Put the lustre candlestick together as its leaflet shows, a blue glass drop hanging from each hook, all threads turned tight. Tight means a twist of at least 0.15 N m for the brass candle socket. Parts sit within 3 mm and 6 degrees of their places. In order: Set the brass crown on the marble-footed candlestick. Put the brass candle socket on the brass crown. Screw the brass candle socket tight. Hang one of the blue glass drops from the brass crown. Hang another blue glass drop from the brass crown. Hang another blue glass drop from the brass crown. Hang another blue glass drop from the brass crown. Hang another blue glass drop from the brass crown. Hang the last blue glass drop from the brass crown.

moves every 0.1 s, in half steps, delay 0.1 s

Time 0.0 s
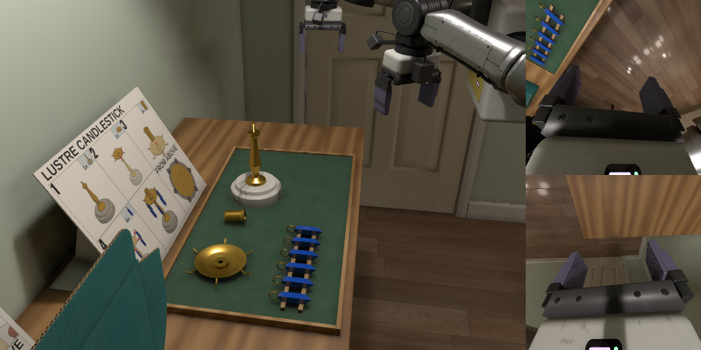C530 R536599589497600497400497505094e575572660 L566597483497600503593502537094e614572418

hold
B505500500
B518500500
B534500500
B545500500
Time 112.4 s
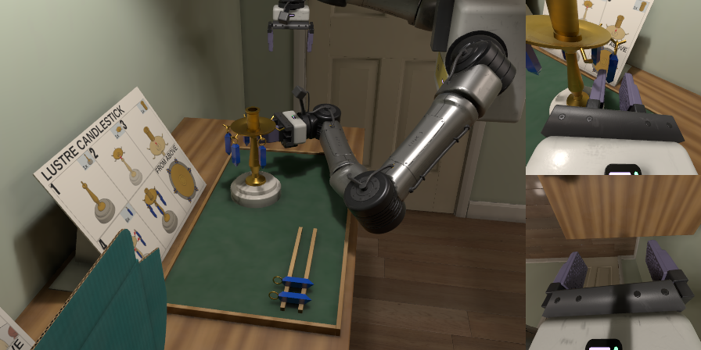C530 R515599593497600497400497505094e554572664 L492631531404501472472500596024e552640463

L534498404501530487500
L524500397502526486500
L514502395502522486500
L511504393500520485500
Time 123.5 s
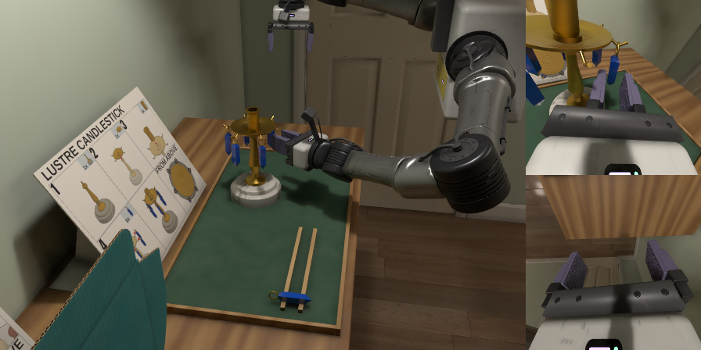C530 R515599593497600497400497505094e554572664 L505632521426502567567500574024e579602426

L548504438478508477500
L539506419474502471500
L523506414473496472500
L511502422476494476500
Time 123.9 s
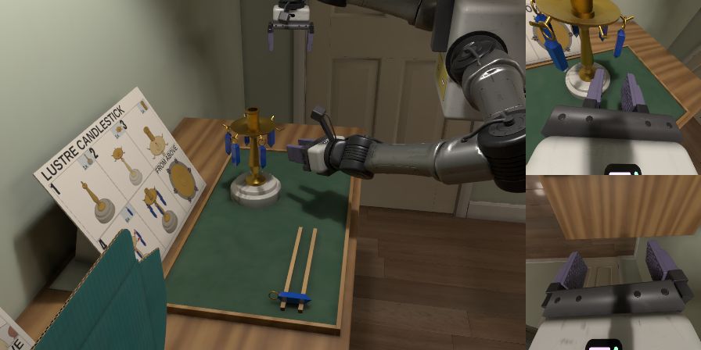C530 R515599593497600497400497505094e554572664 L514632507431526567570500572030e594589420

L504502432481494478500
L502504433481492478500
L498504420479490478500
L494504410477488474500
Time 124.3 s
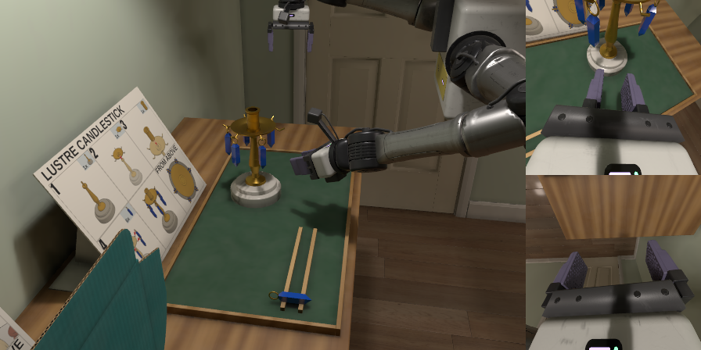C530 R515599593497600497400497505094e554572664 L515633492434547558566500575030e602573421

L492504406477486472500
L490506406478486470500
L488508405479484469500
L488508405479484469500e456420550
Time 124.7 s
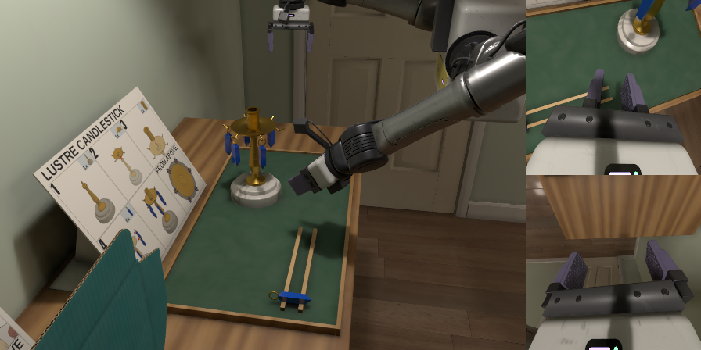C530 R515599593497600497400497505094e554572664 L513634472441568543558499581030e600553427

L485508406479484469500
L485510406481484469500
L485512408481482469500
L484514409483482468500
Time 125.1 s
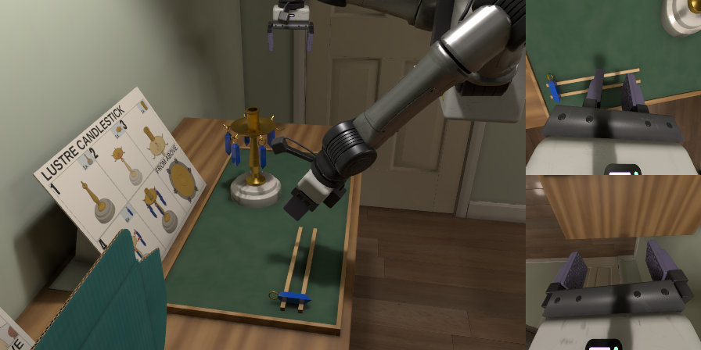C530 R515599593497600497400497505094e554572664 L511636452454585525548499588030e590539437

L483516411483482468500
L484518414485482469500
L484522418486482467500
L486528424487480466500
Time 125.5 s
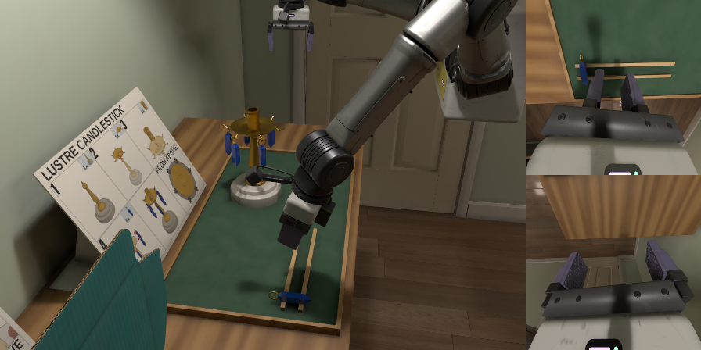C530 R515599593497600497400497505094e554572664 L507640433473596511536499593030e576537445

L487536435489480466500
L492540450490482469500
L497536468493488477500
L499526487495492487500
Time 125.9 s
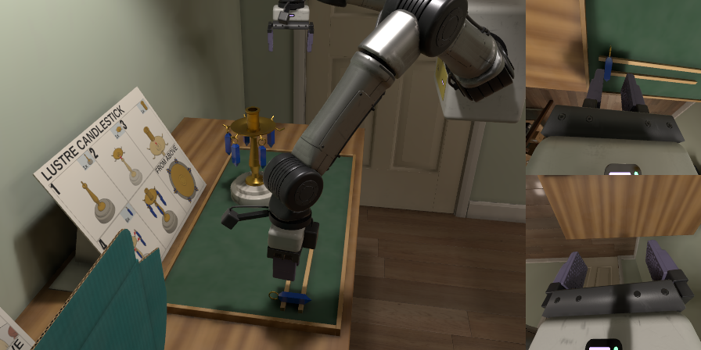C530 R515599593497600497400497505094e554572664 L505648420496600501523500597030e560545450

L502514496
hold
L501500498500500500500
hold
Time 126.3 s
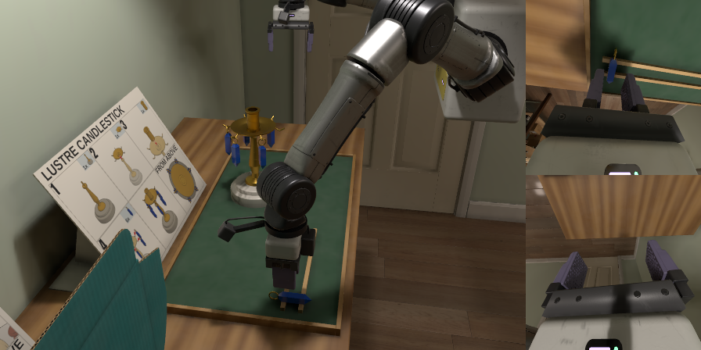C530 R515599593497600497400497505094e554572664 L505650420500600500520500598030e556548452

hold
L510514498
L520528496
L522542495e495518491
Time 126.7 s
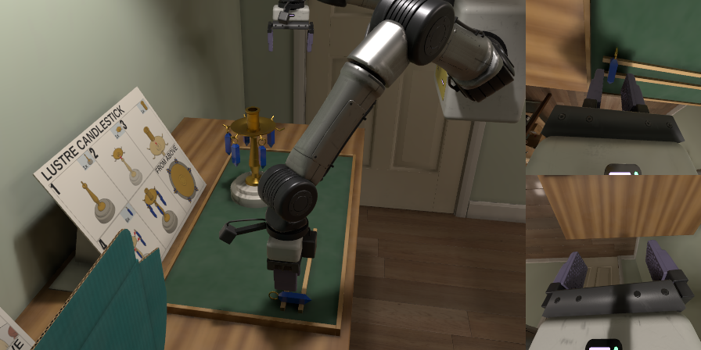C530 R515599593497600497400497505094e554572664 L505651419500600500520500598030e556549451

L513544495
L507536499
L503522499
hold
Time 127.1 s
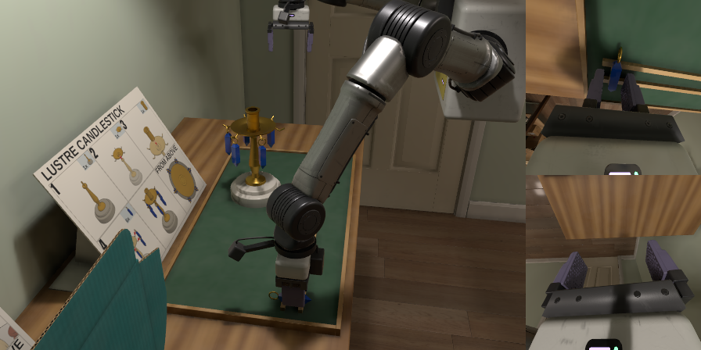C530 R515599593497600497400497505094e554572665 L509660418500600500520500598030e555553449

hold
hold
L500500500500500500470
hold
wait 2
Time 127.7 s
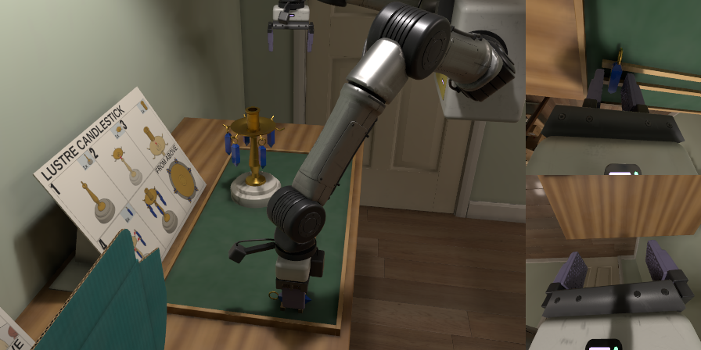C530 R515599593497600497400497505094e554572665 L509661418500600500520500598030e554554449

hold
hold
hold
hold
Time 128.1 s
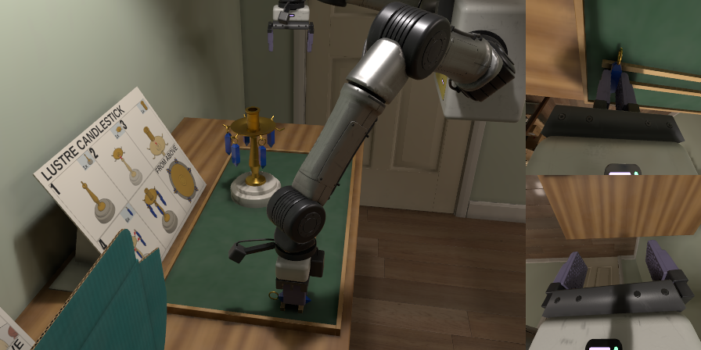C530 R515599593497600497400497505094e554572665 L509661418500600500520500598012e554554449

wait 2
L500478500
L499460502501502503500
L496458505502510510500
L499468508504520520500
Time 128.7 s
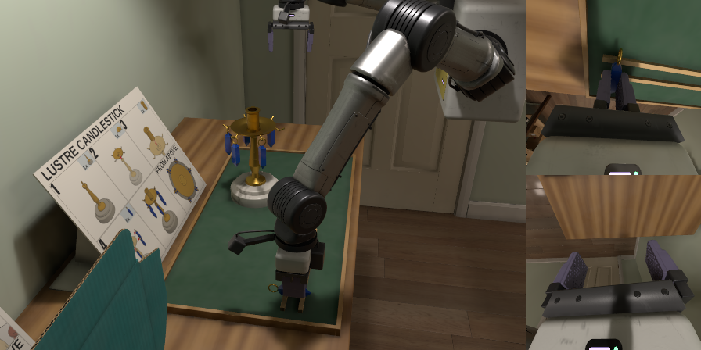C530 R515599593497600497400497505094e554572665 L509655419498600500522500598012e556551449

L499474517508526526500
L502474525510528526500
L502474534512528527500
L503476541513526525500
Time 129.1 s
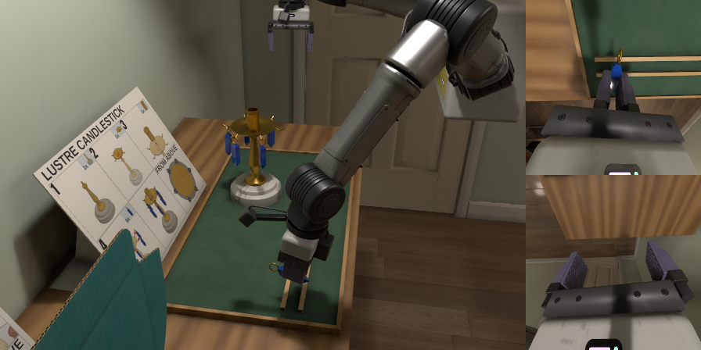C530 R515599593497600497400497505094e554572665 L509649423481598508540500592012e568546443

L504478550514526524500
L506476555515528524500
L507476562518528523500
L508478565519528522500
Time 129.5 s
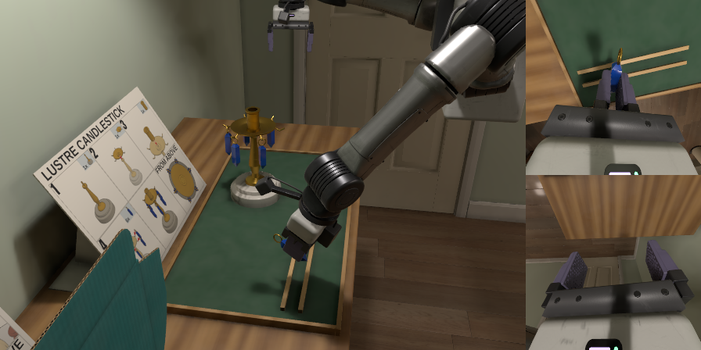C530 R515599593497600497400497505094e554572665 L510644433466591523557500582012e582546435

L508480569519528522500e550524472
L509480572521528522500
L509480577521528521500
L510480579522528519500
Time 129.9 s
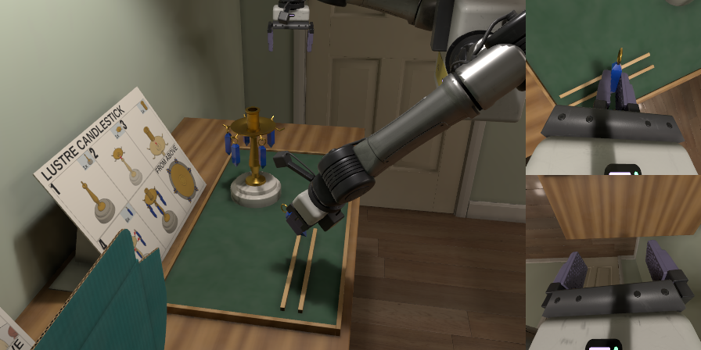C530 R515599593497600497400497505094e554572665 L511640449459581543573500569012e594551429

L511482582523526517500
L511484582524526515500
L510484581524528515500
L508484580527528514500
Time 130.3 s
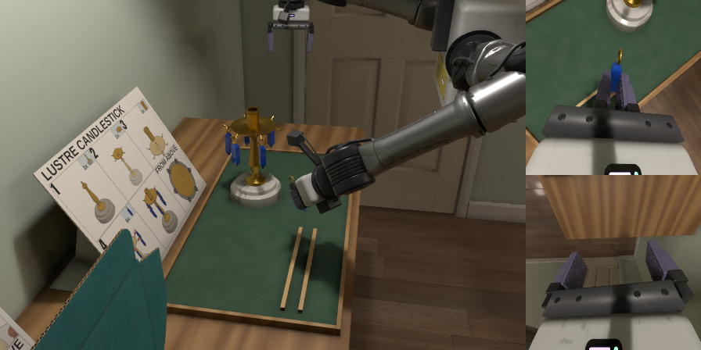C530 R515599593497600497400497505094e554572665 L514636466461567563585500553012e600560424

L509484578527528512500
L507484578527528512500
L506486575526528510500
L505488572527526508500
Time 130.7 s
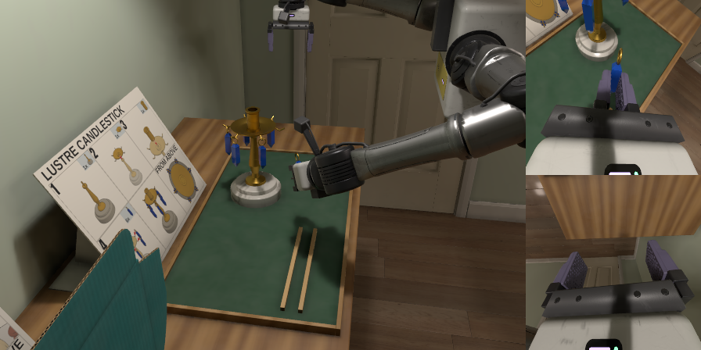C530 R515599593497600497400497505094e554572665 L515633483470549582594500534012e599572421

L502488569527526508500
L500488564528528506500
L498488558529528504500
L496490553530526502500
